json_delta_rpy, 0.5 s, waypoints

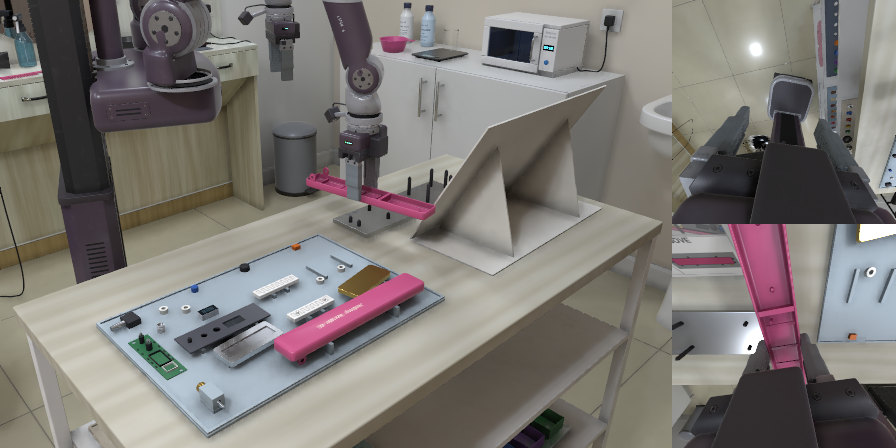R 365 -355 97, 0 0 -100, -84 -55 0, 45. L 333 108 236, 0 0 -100, 0 -100 0, 94. Base. Camera -70 -1414 572, 30 85 -43, 94 -34 0

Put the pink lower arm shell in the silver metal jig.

{"right": {"position": {"x": 49.8, "y": 26.2, "z": -1.0}, "rotation": {"roll": 0.1, "pitch": -0.1, "yaw": 26.1}, "grip": 0.37}, "left": {"position": {"x": -0.1, "y": 0.0, "z": 0.0}, "rotation": {"roll": -0.1, "pitch": 0.0, "yaw": 0.0}}}
